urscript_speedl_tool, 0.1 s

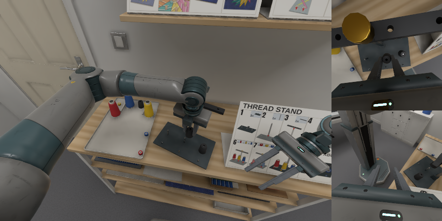R 294 480 166, -72 64 -28, -36 0 93, 49. L 107 504 373, 10 98 18, 87 0 -49, 32. Base. Head 6 45. Camera 626, 0 71 70, 100 0 0

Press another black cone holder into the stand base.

speedl(in_tool([0.000, 0.000, 0.000, 0.00, 0.00, 0.00]), a=5) # right
rq_move(158) # right
speedl(in_tool([-0.019, -0.037, 0.057, 0.00, 0.00, 0.00]), a=5) # left
rq_move(211) # left
set_base([0.000, 0.000, 0.00])
set_head([0.00, 0.00])
